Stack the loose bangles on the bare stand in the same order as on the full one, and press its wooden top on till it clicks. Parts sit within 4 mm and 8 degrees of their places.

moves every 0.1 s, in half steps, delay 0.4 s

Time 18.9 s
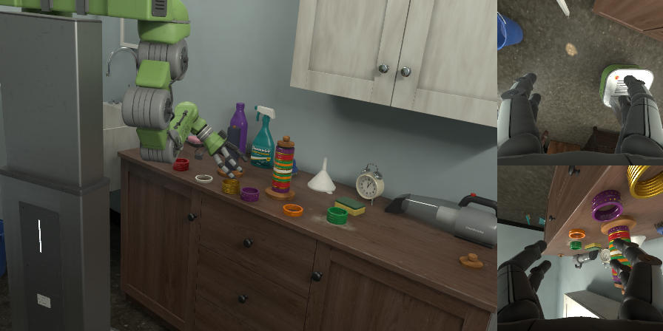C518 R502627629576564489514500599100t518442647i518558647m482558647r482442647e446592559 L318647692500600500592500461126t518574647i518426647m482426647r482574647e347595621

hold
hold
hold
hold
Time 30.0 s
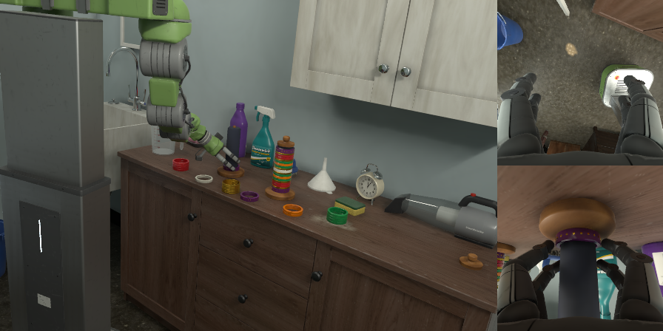C518 R494647708571564529462500593072t518453647i518541648m482535646r482465646e448590614 L318646692500600500592500461126t518574647i518426647m482426647r482574647e346595621

R466472413500508500500t500503500
R501474404498508500500t500503499
R529474401498508500500
R550480402500508498500
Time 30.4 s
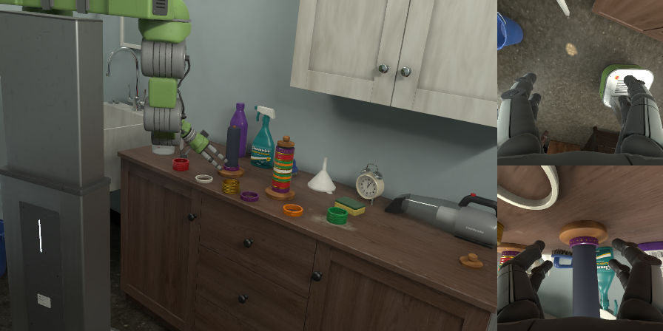C518 R479643698572564527465500594102t518439647i518557647m482557647r482443647e442594606 L318646692500600500592500461126t518574647i518426647m482426647r482574647e346595621

R561490406500508498500
R566502413498508500500
R565512421498508500500
R554516440500506498500
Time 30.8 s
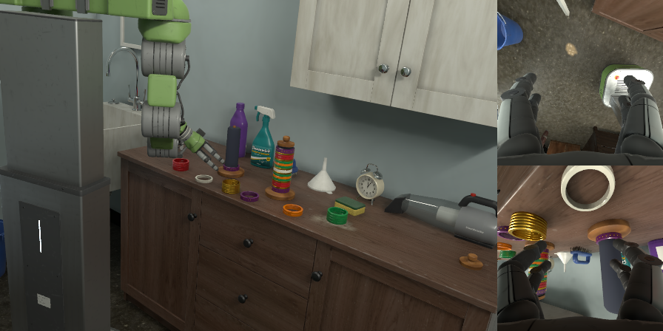C518 R480638679573564524469500595100t518442646i518558647m482558647r482442647e443598589 L318646692500600500592500461126t518574647i518426647m482426647r482574647e346595621

R537514459
R521508478
hold
R502500498500502500500
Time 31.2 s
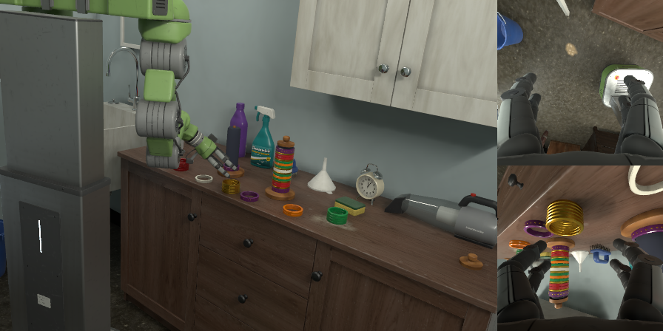C518 R494639660574565520474500596100t518442646i518558647m482558647r482442647e446602571 L318646692500600500592500461126t518574647i518426647m482426647r482574647e346595621

R500498498
hold
hold
hold
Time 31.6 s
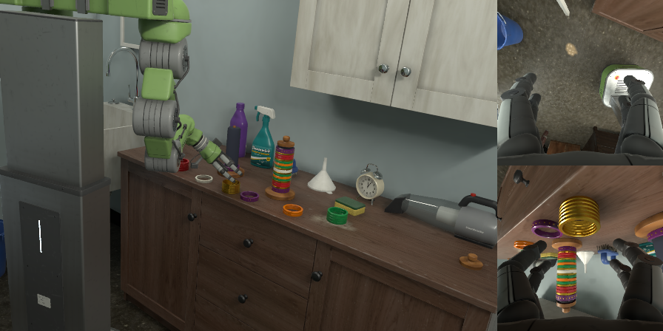C518 R497640658574564520474500597100t518442646i518558647m482558647r482442647e446602568 L318646692500600500592500461126t518574647i518426647m482426647r482574647e346595621

hold
hold
hold
R500500500
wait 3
R506510501t500506500i500495500m500494500r500506500
R511520502t500511500i500489500m500489500r500511500
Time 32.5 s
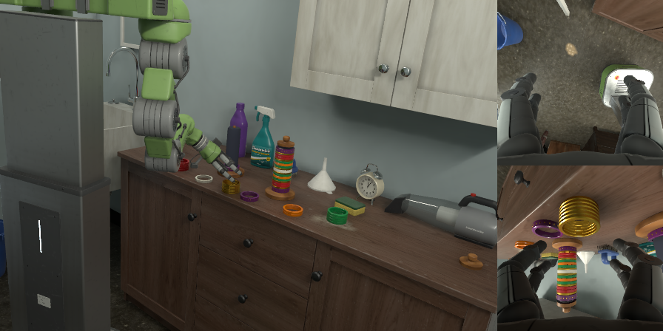C518 R496640658574564519475500597100t518442646i518558647m482558647r482442647e446602569 L318646692500600500592500461126t518574647i518426647m482426647r482574647e346595621

R511528502t500511500i500488500m500488500r500512500
R508530501t500508500i500488500m500488500r500512500
R506524501t500505500i500490500m500495500r500505500
R502518500t500504500i500495500m500495500r500505500
R500508498t500505500i500496500m500496500r500504500
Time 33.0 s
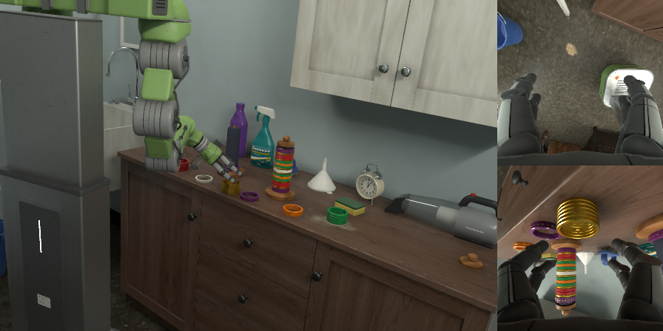C518 R497642659574564519475500597090t518447646i518554647m482553647r482447647e447603570 L318646692500600500592500461126t518574647i518426647m482426647r482574647e346595621

Rt500497501i500496500m500495500r500505500
Rt500503500i500487499m500488499r500512499
Rt500507500i500482498m500484498r500516498
R502500498t500510499m500485498r500515498
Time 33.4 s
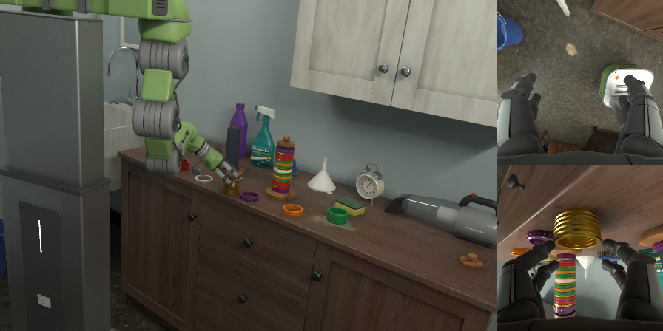C518 R499648659574564519475500597069t518456646i518541647m482543647r482457647e447604570 L318646692500600500592500461126t518574647i518426647m482426647r482574647e346595621

Rt500511499i500485498m500490499r500510499
Rt500509499i500489498m500498500r500502500
Rt500507500i500492499m500503501r500497501
R500496498t500505500i500494499m500507501r500493501
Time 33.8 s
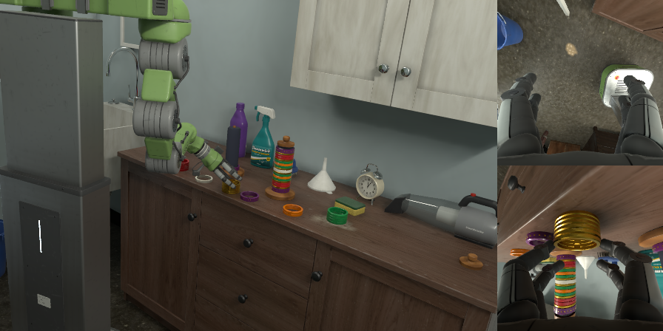C518 R498648659574564519475500597064t518456647i518536647m482532646r482468646e447604570 L318646692500600500592500461126t518574647i518426647m482426647r482574647e346595621

R500486498t500504500i500495500m500507501r500493501
R500472500500498500500t500503500i500495500m500506501r500494501
R501448506500496500500i500496500
R502424514500494500500m500503500r500497500
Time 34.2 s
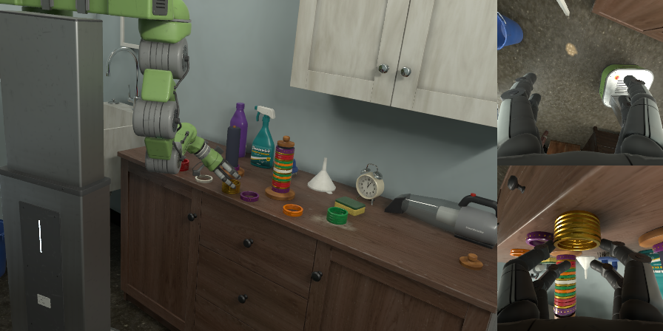C518 R499648659574564519475500597064t518456647i518536647m482525645r482475645e447604570 L318646692500600500592500461126t518574647i518426647m482426647r482574647e346595621

R503406526500492500500t500502500
R503400538500492500500
R502398546502490500500
R503400550500490500500t500505500i500493499m500497500r500503500
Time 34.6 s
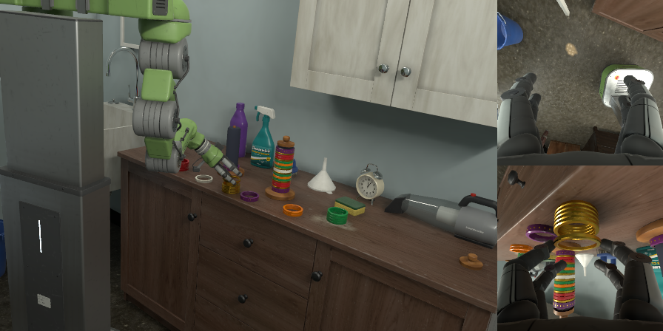C518 R498642660574564520473500596065t518456647i518537647m482532646r482468646e447603570 L318646692500600500592500461126t518574647i518426647m482426647r482574647e346595621

R502404557500488500500t500507500i500491499m500495500r500505500
R501408563500488500500
R500416569500488500500t500505500i500492499m500498500r500502500e506456568 Le500502500
R497424578502488500500t500504500i500493499m500501500r500499500e507454574
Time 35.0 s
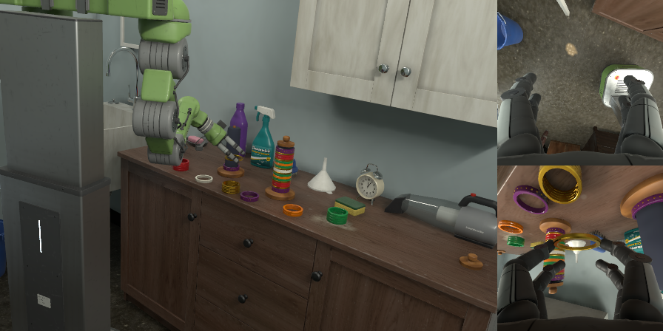C518 R499620669572564526466500594065t518456647i518537647m482533646r482467646e448597580 L318646692500600500592500461126t518574647i518426647m482426647r482574647e346595621

R495442588502488500500t500503499i500494499m500503500r500497500e506458578
R494462594500488500500i500495499e504462581
R492490591500490500500m500503500r500497500e502468569
R491516577502492500500t500503500i500496499
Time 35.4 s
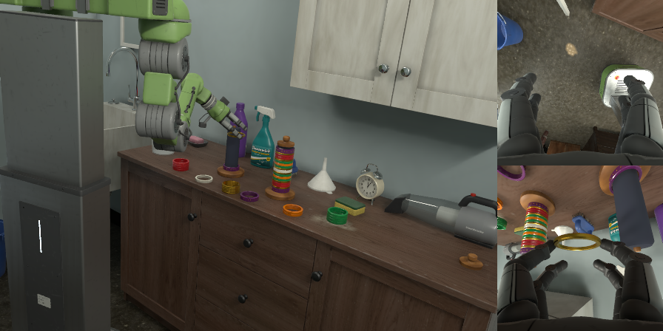C518 R499604681570565530460500592064t518457647i518537647m482529646r482471646e449591590 L318646692500600500592500461126t518574647i518426647m482426647r482574647e346595621

R491528552502494500500t500502500m500502500r500498500
R495524529
R498514511i500496500
R500504500502498502500t500505500i500495500m500499500r500501500
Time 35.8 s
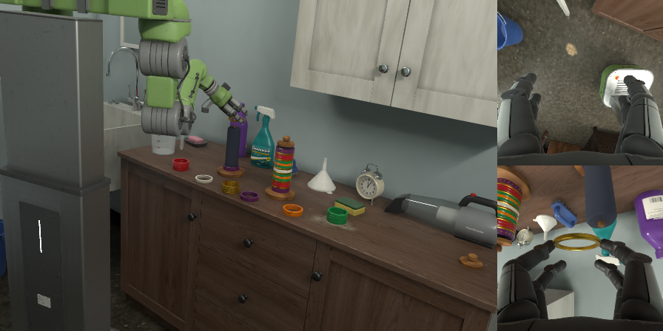C518 R498595700568564535453501588065t518456646i518537647m482532646r482468646e450582606 L318646692500600500592500461126t518574647i518426647m482426647r482574647e346596621

Ri500493500m500497500r500503500
Rt500506500i500493499
Rt500504500m500498500r500502500
Rt500503500i500494499m500501500r500499500
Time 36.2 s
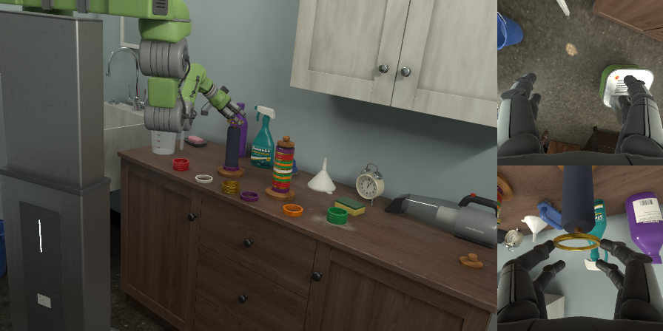C518 R497600709567564537451501587065t518456646i518537646m482533646r482467646e450581611 L318646692500600500592500461126t518574647i518426647m482426647r482574647e346596621

Ri500495499
Rt500503500m500502500r500498500
Ri500496500
Rt500502500m500502500r500498500
R501498496
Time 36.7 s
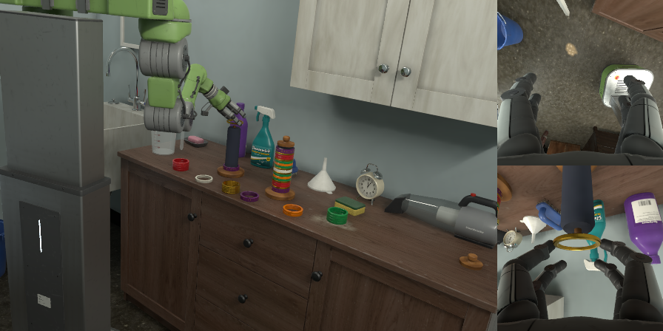C518 R497600709567564538451500587065t518456647i518537647m482532646r482468646e450582611 L318646692500600500592500461126t518574647i518426647m482426647r482574647e346596621

Rt500503500
Rt500505500i500494499m500498500r500502500
Rt500506500i500492499m500496500r500504500
hold
Rt500504500i500493499m500498500r500502500
Rt500503500i500494499m500501500r500499500
Ri500495499m500502500r500498500
Rt500503500m500503500r500497500
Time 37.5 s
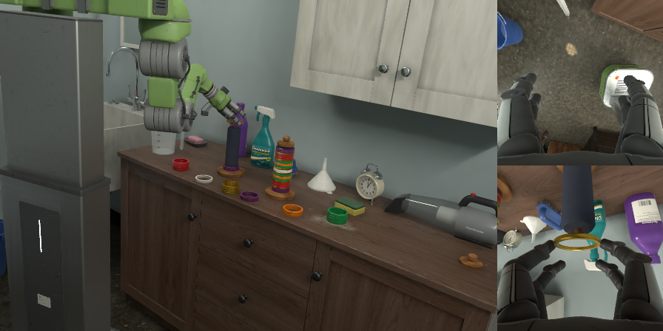C518 R497600709567564538451500587064t518456647i518537647m482532646r482468646e450582611 L318646692500600500592500461126t518574647i518426647m482426647r482574647e346596621

Rt500502500i500496500
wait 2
R500508498t500505500i500493499m500498500r500502500
R500520498t500506500i500492499m500497500r500503500
R500532498r500504500
R500540498t500504500i500493499r500501500
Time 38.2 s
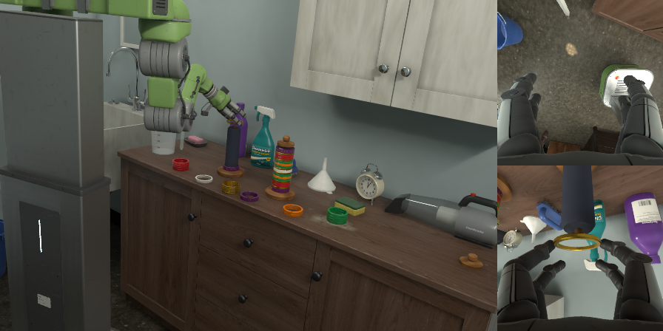C518 R497600709567564538451500587065t518456647i518537647m482533646r482467646e450582611 L318646692500600500592500461126t518574647i518426647m482426647r482574647e346596621

R502550498i500494499m500501500r500499500
R502560498t500503499i500495499r500498500
R502578498m500502500r500498500
R499594496t500502500i500496500m500502500r500498500
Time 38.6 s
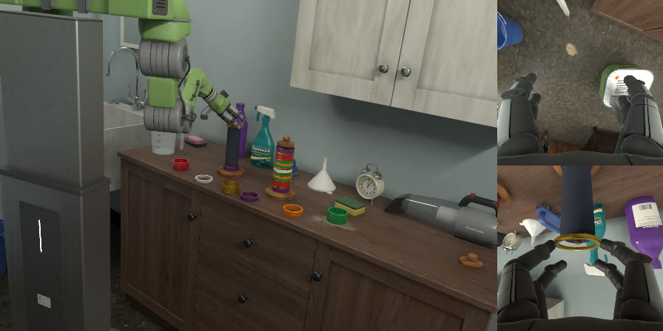C518 R496605709567564538451500587064t518456647i518537647m482531646r482470646e450583610 L318646692500600500592500461126t518574647i518426647m482426647r482574647e346596621

R501604496r500498500
R502602498m500502500
R502590498t500503500m500501500
R499572496t500506500i500493499m500498500r500502500
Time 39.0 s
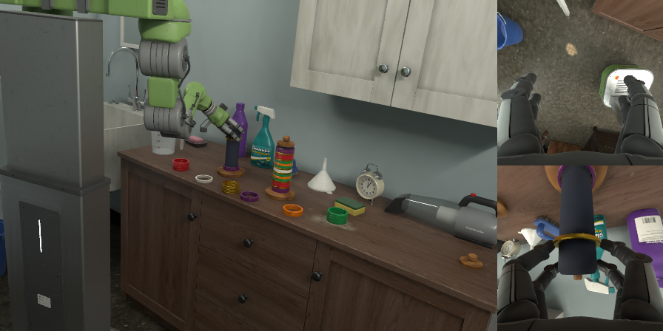C518 R496622709567564538451500587065t518456646i518537647m482532646r482468646e449589608 L318646692500600500592500461126t518574647i518426647m482426647r482574647e346596621

R499550496t500507500i500491499m500495500r500505500
R499530496
R502514498t500505500i500492499m500498500r500502500
Rt500504500i500493499m500501500r500499500
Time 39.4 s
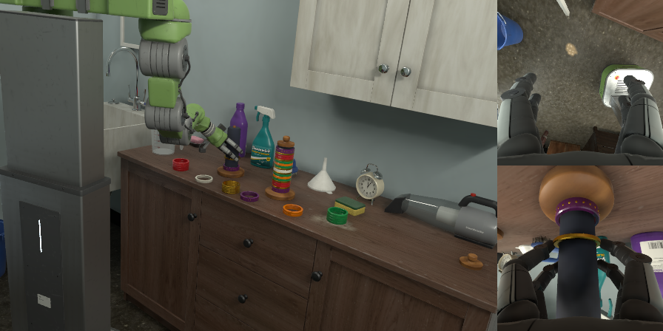C518 R497640709567564538451500587065t518456647i518537647m482533646r482467646e449593608 L318646692500600500592500461126t518574647i518426647m482426647r482574647e346596621

Rt500503500i500494499m500503500r500497500
Ri500495499
Rt500502500i500497500
Rt500501500i500499500m500499500r500501500
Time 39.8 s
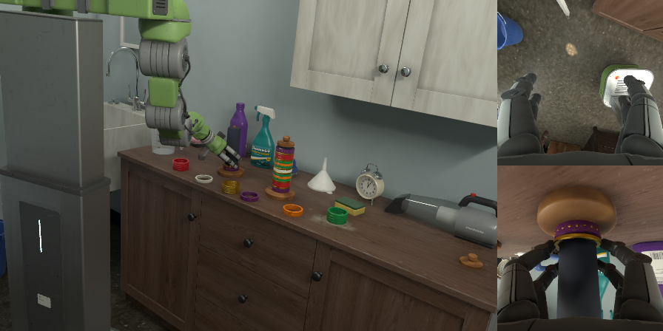C518 R496646709567564538451500587064t518456647i518537647m482529646r482471646e449594609 L318646692500600500592500461126t518574647i518426647m482426647r482574647e346596621

R499500496t500499500i500501500
Ri500501500m500499500r500501500
Rt500498500i500502500m500502500r500498500
R490494492t500497500i500502500m500503500r500497500
R476490482t500494500i500507500m500508500r500492500
R455484465500498500500t500490500i500512500m500518501r500482501
R434480451500496500500t500486500i500516500m500523501r500475500
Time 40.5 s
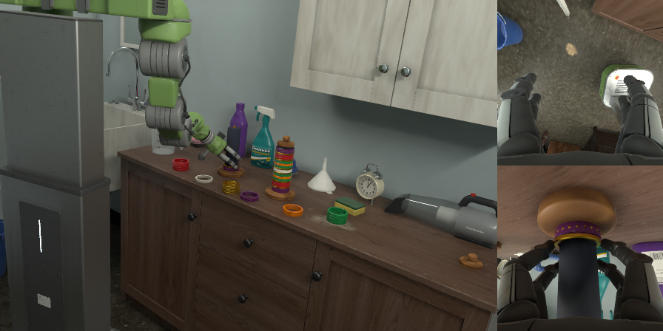C518 R496646709566564538450500587067t518455647i518538647m482531646r482469646e449594609 L318646692500600500592500461126t518574647i518426647m482426647r482574647e346596621

R417478446500494498500i500514500m500519500
R408476451500492498500t500495499r500489499
R399476477500492500500t500500499e472494479 Le500502502
R393478505500492500500t500503500
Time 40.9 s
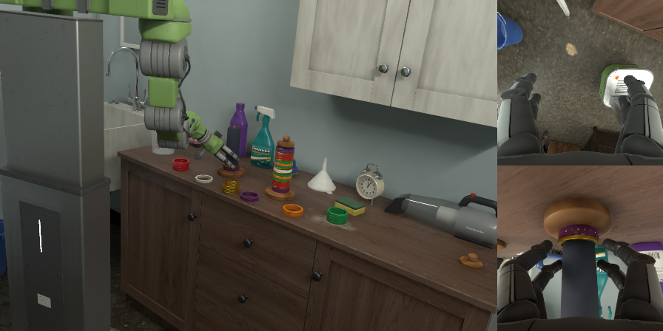C518 R490644704566564539450500586084t518447647i518547647m482543647r482457647e446597601 L318646692500600500592500461126t518574647i518426647m482426647r482574647e346596621

R393484529500492500500t500503500
R397494538498492500500
R404502543
R418512541500494502500
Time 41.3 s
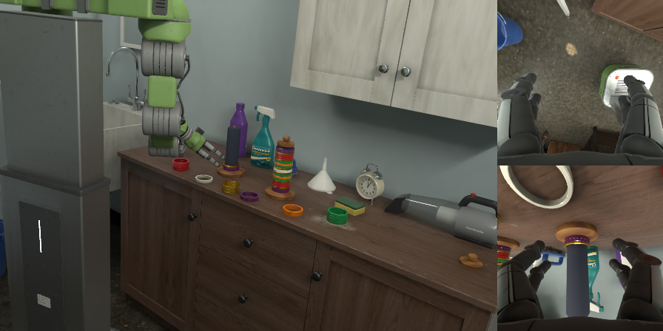C518 R472640697564564542445500584102t518439647i518558647m482557647r482442646e442599594 L318646692500600500592500461126t518574647i518426647m482426647r482574647e346596621

R442514530
R467512518
R485506507
hold
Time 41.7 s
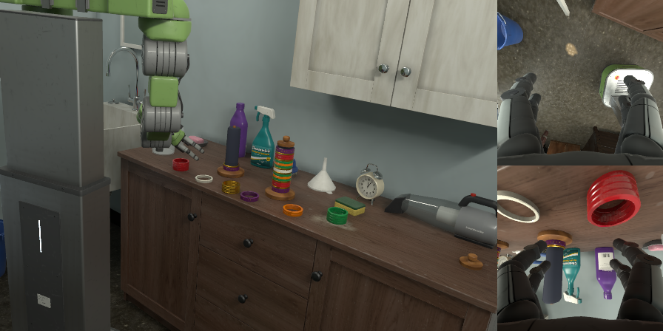C518 R448639706563564545441501581100t518442647i518558647m482558647r482442646e431593605 L318646692500600500592500461126t518574647i518426647m482426647r482574647e346596621

hold
hold
hold
hold
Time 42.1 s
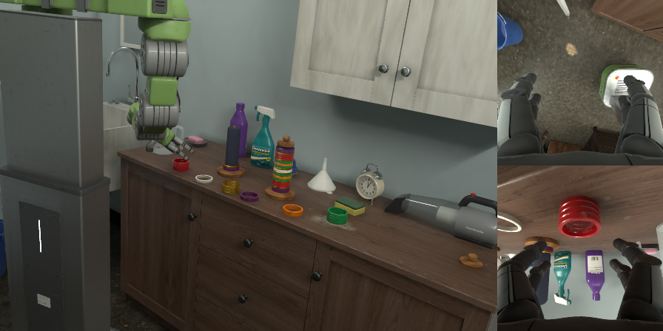C518 R442641710561564546440500580100t518442647i518558647m482558647r482442646e429591609 L318646692500600500592500461126t518574647i518426647m482426647r482574647e346596621

hold
R504508501t500505500i500496499m500495500r500506500
R507518505t500511500i500490499m500489500r500512500
R509526505t500511500i500489500m500488500r500513500
R507526503t500508500i500488500m500488500r500513500
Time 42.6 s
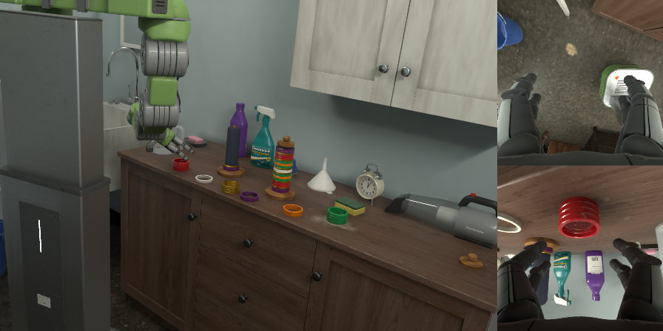C518 R442641710561564546440500580100t518442647i518558647m482558647r482442646e429591609 L318646692500600500592500461126t518574647i518426647m482426647r482574647e346596621

R504522501t500504500i500489500m500495500r500506500
R502516500t500504500i500495500m500495500r500505500
Rt500505500i500496500m500495500r500504500
Rt500497500i500497500m500497500
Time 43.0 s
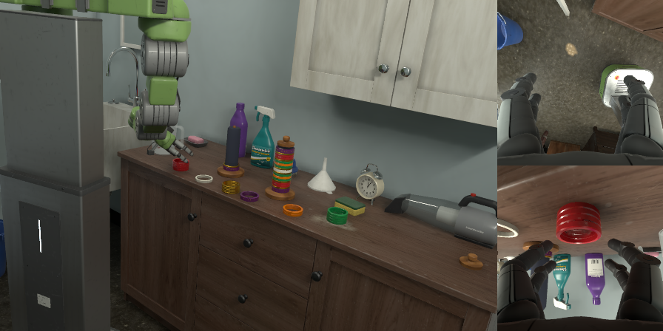C518 R443646711561564546440500580078t518453647i518547647m482546647r482455646e429591611 L318646692500600500592500461126t518574647i518426647m482426647r482574647e346596621

Rt500503500i500489499m500489499r500510499
Rt500507499i500483498m500485498r500515498
Rt500510499i500484498m500485498r500516498
Rt500512499i500484498m500489498r500512498
